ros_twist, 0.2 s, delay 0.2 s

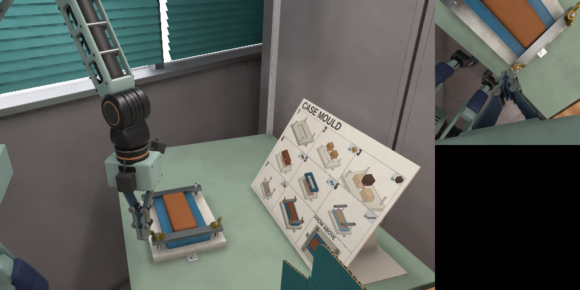R 376 -68 75, 2 0 -100, 86 -51 1, 0. Base. Camera 341 -709 568, 28 86 -42, 95 -31 -1

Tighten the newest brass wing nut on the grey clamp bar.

twist: {linear: {x: 0.125, y: -0.045, z: -0.001}, angular: {x: 0.00, y: 0.00, z: 0.00}}
gripper: {position: 0.000}
cmd_vel: {linear: {x: 0.000, y: 0.000}, angular: {z: 0.00}}
